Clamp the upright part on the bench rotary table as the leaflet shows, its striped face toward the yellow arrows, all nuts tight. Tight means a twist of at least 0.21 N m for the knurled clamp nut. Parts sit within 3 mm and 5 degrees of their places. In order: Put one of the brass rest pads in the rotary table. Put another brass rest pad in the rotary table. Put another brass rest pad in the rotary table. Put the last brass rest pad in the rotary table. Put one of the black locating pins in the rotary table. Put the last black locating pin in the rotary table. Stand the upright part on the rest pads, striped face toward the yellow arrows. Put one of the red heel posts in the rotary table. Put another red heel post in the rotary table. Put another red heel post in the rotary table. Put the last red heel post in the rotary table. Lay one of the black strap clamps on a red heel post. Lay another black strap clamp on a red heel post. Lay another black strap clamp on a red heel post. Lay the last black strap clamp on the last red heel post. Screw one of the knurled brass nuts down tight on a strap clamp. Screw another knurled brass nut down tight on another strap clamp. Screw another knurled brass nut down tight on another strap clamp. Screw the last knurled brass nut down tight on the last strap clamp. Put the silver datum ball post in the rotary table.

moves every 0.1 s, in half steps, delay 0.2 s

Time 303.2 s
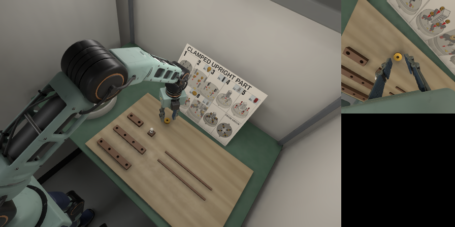C557 R520691369501600500596499528045e472571314

hold
R498506501
R498518504
R498526504
R500528503
R500520500
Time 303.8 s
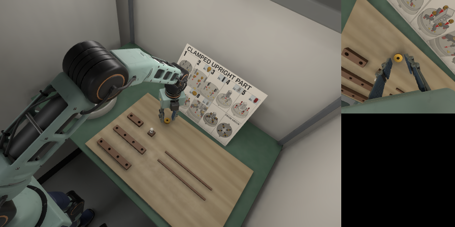C557 R520693370501600500596499527045e473572315

R500510500
hold
R500500500
hold
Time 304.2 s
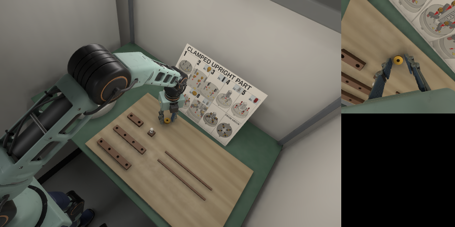C557 R520697370501600500596499527045e474575316

hold
R500500500500500500460
R500500500500500500460
R500500500500500500460
R500500500500500500465
hold
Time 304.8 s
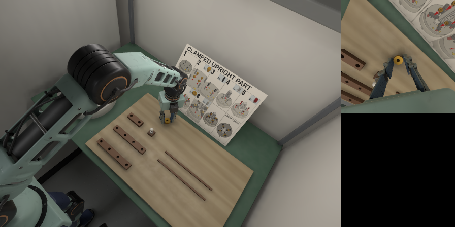C557 R520697370501600500596499527030e474575316

hold
R500498500
R500482500
R498464501500498500500
R488452507500488500500
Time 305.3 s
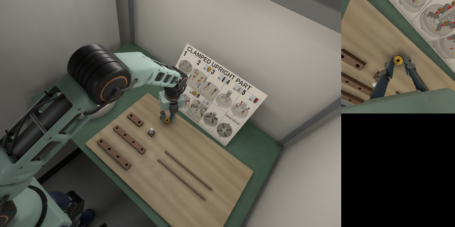C557 R520697370501600500596499527029e474574316

R472448516500474500500
R453446531500456500500
R436448542498444501500
R421454548497436500500
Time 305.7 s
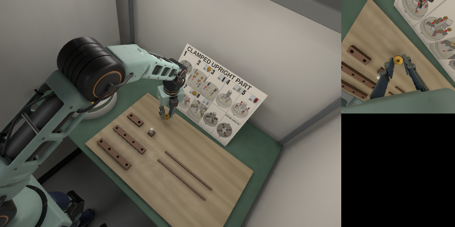C557 R517687372501600501593499537029e471569314

R412460553500432500500
R407464556500430500500
R409468555498432501500
R407472556498432501500
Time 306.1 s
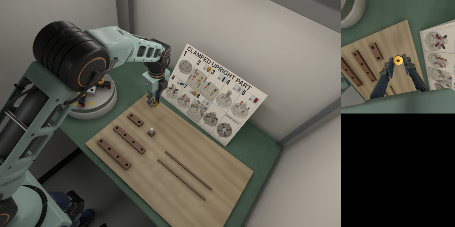C557 R500677382501600501566498576029e464563314

R404474556500432503500
R406476555501432502500
R406480552501432502500
R403480552500432500500
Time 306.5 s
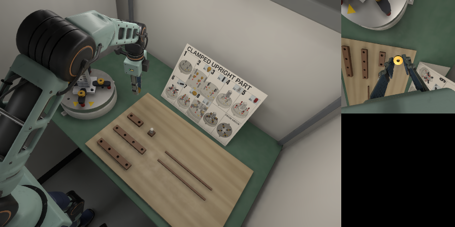C557 R479670394501600500518500598029e458561318

R402480553500432500500
R402480550501430502500
R401482546501432502500
R402482543500434500500
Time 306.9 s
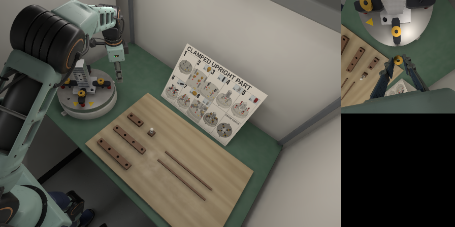C557 R457666406501600501466500594029e452564324

R399484543500434500500
R411488536500442500500
R424492526501452502500
R437498516501468502500
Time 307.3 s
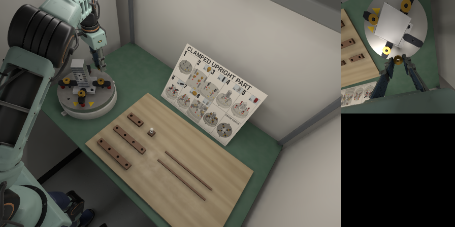C557 R435662416501600501423500564029e444568331

R448508507500484500500
R467518503
R487526500501500502500
R499524498
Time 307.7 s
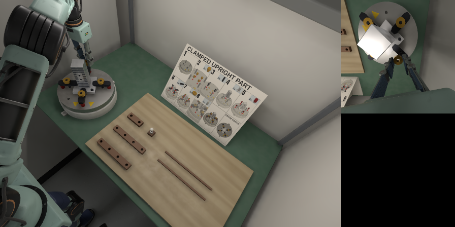C557 R421662420501600501409500542029e438571336

R502516499
R502508499
hold
R500500500
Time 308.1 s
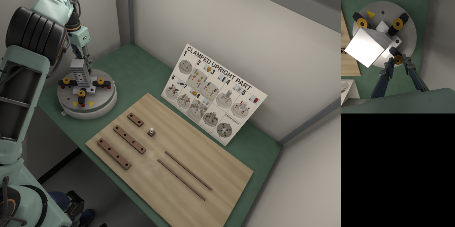C557 R419667419500600501409499542029e438573336

hold
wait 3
R500502500
R499504498
R499508498
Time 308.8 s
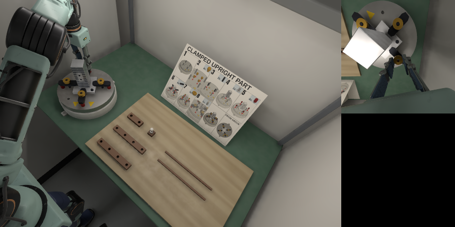C557 R419667419500600501409500542029e438573336

R500508500
R500510500
R500510500
R500512500
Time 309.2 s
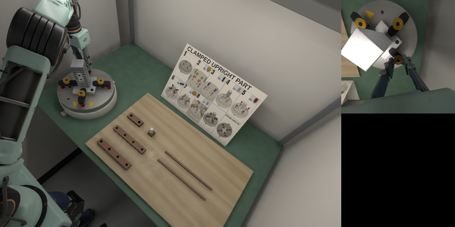C557 R419668419500600501409500542029e438573337

R500510500
R500506500
hold
hold
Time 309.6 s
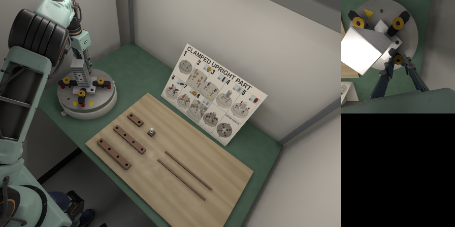C557 R419671419500600501409500542029e439574337

R500502500500522500500
R500502500500548500500
R500502500500572500500
R500502500500592500500
R500502500500602500500
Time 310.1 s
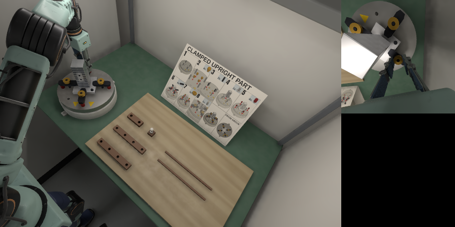C557 R419671419500600501418499558029e438573337

R500502500500604500500
R500502500499604498500
R500502500499602498500
R500502500502602499500
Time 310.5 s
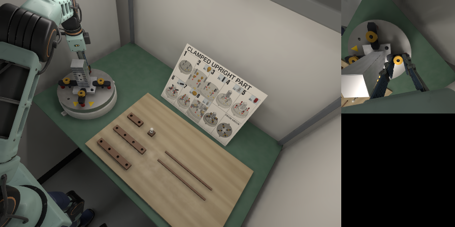C557 R419671419500600501479499598029e433571337

R499502498500604500500
R499502498500604500500
R499502498500602500500
R499502498500602500500
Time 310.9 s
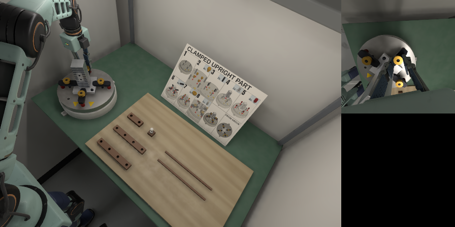C557 R419671419500600501555499584029e428570337

R499502498499604498500
R499502498499604498500
R499502498500604500500
R499502498500602500500
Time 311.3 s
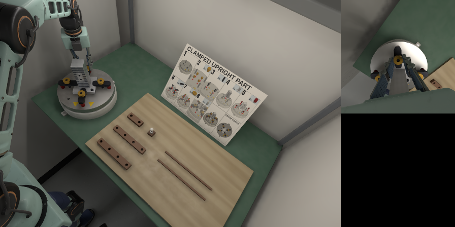C557 R419671419500600501598500520029e422569337

R497502500500602500500
R497502500500604500500
R497502500500602500500
R497502500500602500500
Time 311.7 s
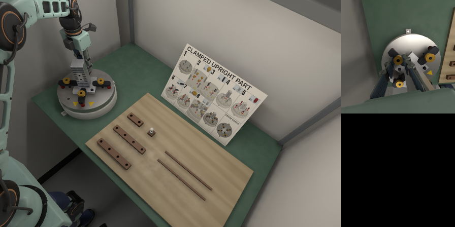C557 R419671419500600501583500444029e417569337

R497502500500602500500
R497502500500602500500
R497502500500604500500
R497502500500604500500
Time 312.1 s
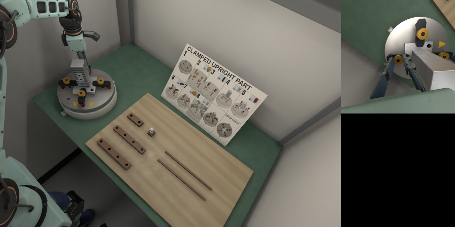C557 R419671419500600501519501402029e411569337

R497502500502602499500
R497502500502604499500e466508501
R498502501500604500500
R498502501500602500500
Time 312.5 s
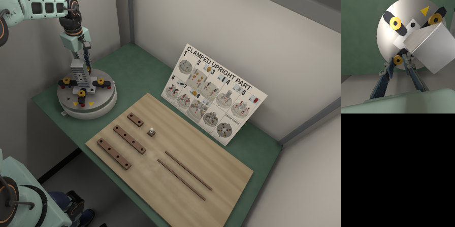C557 R419671419500600501444501417029e406570338

R498502501502596499500
R498502501500560500500
R498500501500520500500
hold
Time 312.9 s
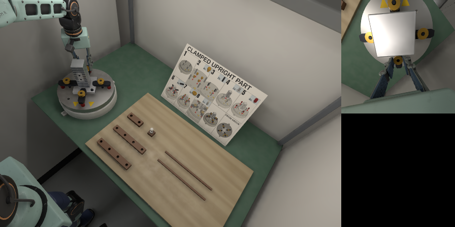C557 R419671419500600501402500480029e400572338

hold
R498502501500476500510
R498502501500452500509
R498500501500426500500
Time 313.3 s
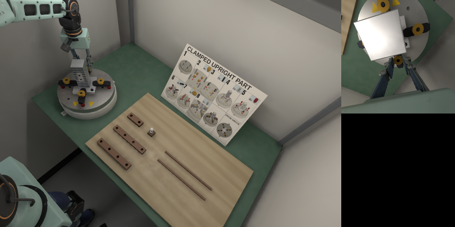C557 R419671419500600501401500489029e400572338

R503498500500404500500
R502500499500396500500
R502500499500396500500
R500500500500396500500
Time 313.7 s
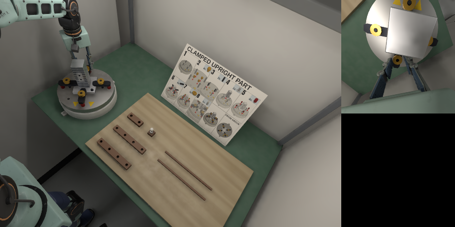C557 R419671419500600501420501440038e403571338

R500500500500394500500
R500500500498396501500
R500500500498394501500
R500500500500396500500
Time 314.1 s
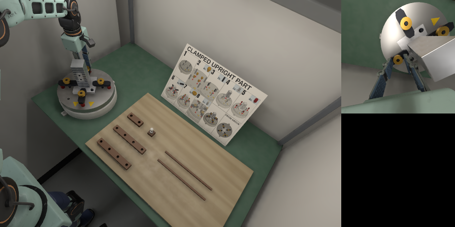C557 R419672419501600501487501401038e408569337

R500500500500394500500
R500500500500396500500
R500502500500396500500
R500500500500396500500
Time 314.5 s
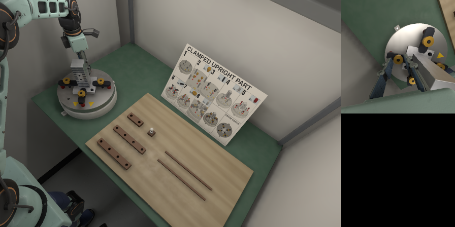C557 R419671419500600501563501422038e414569337

R500500500498396501500
R502500499497396500500
R502502499500396500500
R500500500500396500500
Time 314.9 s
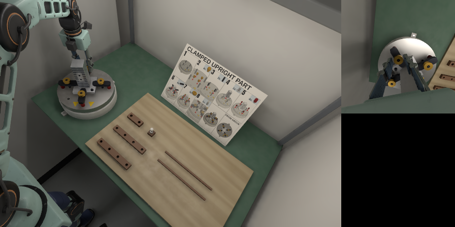C557 R419671419500600501600500491038e420569337

R500498500500396500500
R500500500500394500500
R500500500498396501500
R500500500498396501500
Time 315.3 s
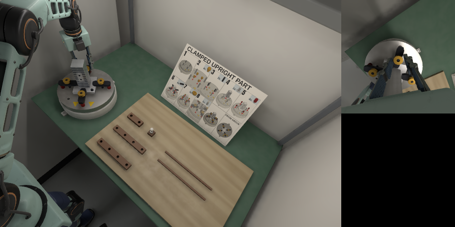C557 R419671419500600501575499566038e425569337

R500502500500396500500
R500502500500394500500
R500500500500396500500
R500500500500394500500
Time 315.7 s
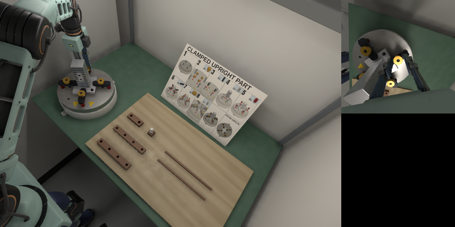C557 R419671419500600501505499600038e431571337

R500500500500402500500
R500500500500440500500
R500500500
hold
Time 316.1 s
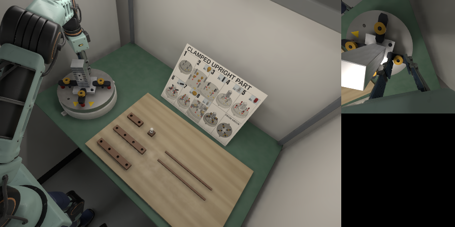C557 R419671419500600501433500574038e436573337

hold
hold
hold
R500500500500522500480
R500500500500548500500
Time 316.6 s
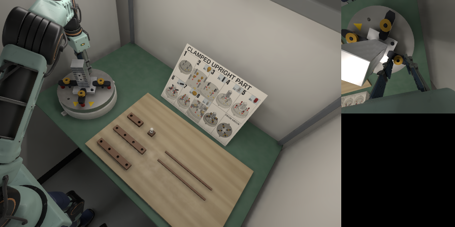C557 R419671419500600501427500568038e436573337

R500500500500574500500
R500500500500594500500
R500500500500602500500
R500500500500606500500
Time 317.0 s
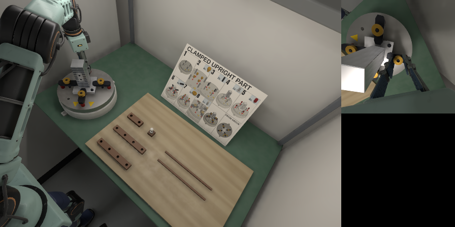C557 R419671419500600501454499589029e434572337

R500500500500604500500
R500500500502606499500
R500500500500604497500
R499500498500604500500
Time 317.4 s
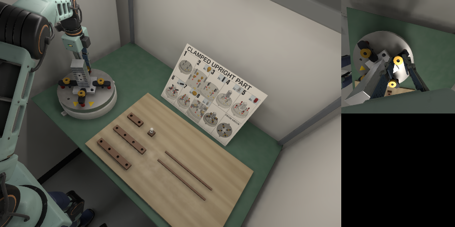C557 R419672419500600501531499595029e429570337

R499500498500604500500
R499500498500606500500
R499500498499604498500
R499500498500604500500
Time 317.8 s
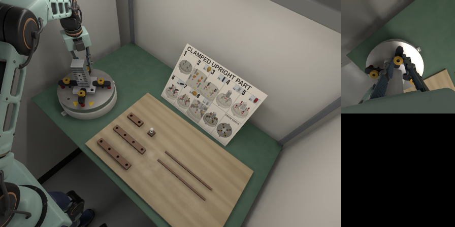C557 R419672419500600501590500543029e424569337

R499500498500604500500
R499500498500606500500
R499500498500604500500
R497500500500604500500
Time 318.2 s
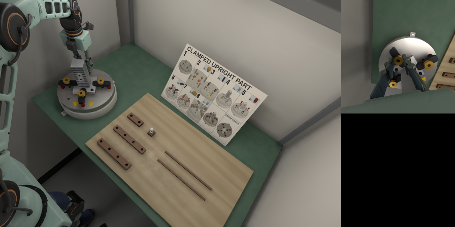C557 R419672419500600501594500465029e418569337

R497500500500604500500
R497500500500606500500
R497500500500606500500
R497500500500604500500
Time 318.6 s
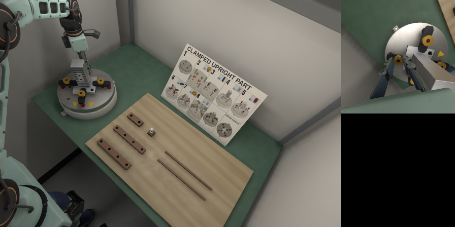C557 R419672419500600501541501409029e413569337

R497500500500604500500
R497500500500604500500
R496500501500606500500
R496500501500606500500
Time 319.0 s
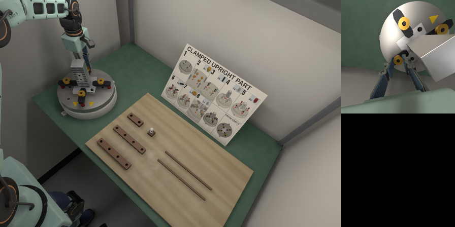C557 R419672419500600501462501407029e408570338

R496500501500602500500e468512502
R497500502500596500500
R497498502500560500500
R497498502502522499500
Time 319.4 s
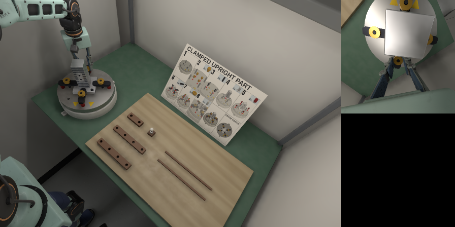C557 R419672419500600501407500463029e402572338

hold
hold
R498498501500476500510
R498500501500450500509
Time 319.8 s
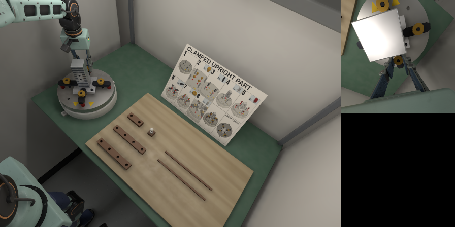C557 R419672419500600501401501490029e399573338

R498500501500424500500
R500500500500402500500
R502500499500394500500
R503500500500396500500
